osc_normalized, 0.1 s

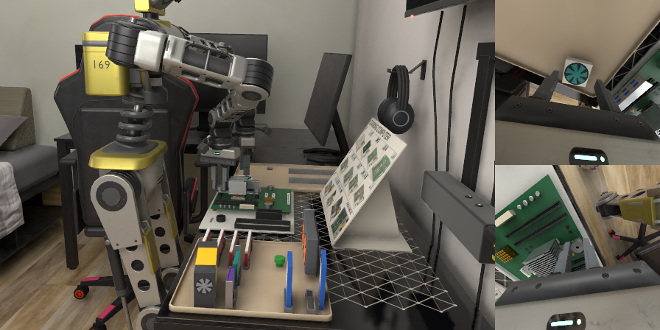R 221 75 816, 0 0 -100, -96 28 0, 21. L 280 291 814, 0 -1 -100, 24 -97 1, 67. Base. Camera 392 -1267 1228, -6 97 -25, 100 7 2

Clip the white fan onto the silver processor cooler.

[-0.002, -0.001, 0.000, 0.000, -0.001, -0.312, 0.99, -0.001, 0.003, -0.028, 0.000, 0.000, 0.000, -0.23, 0.000, 0.000, 0.000]
